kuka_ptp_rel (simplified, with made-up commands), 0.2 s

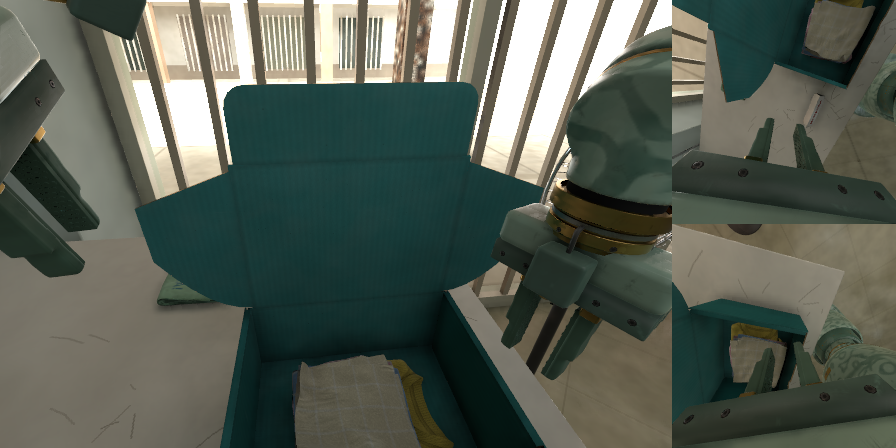R joints 138 59 -96 128 -98 114 98, 393 -220 202, -3 8 -100, -91 -41 0, 28. L joints 141 38 -76 115 161 -134 45, 432 144 329, 34 0 -94, -94 -7 -34, 28. Torso joints 187. Base. Head -8 30. Camera 227 -13 444, 86 -12 -50, -14 -99 0

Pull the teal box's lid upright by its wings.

R: PTP_REL {A1 0.72, A2 4.25, A3 -0.19, A4 -2.78, A5 0.08, A6 1.48, A7 -4.19}
R: GRIP(23.9)
L: PTP_REL {A1 -3.52, A2 3.31, A3 2.55, A4 0.70, A5 -1.11, A6 1.59, A7 -2.58}
L: GRIP(23.3)
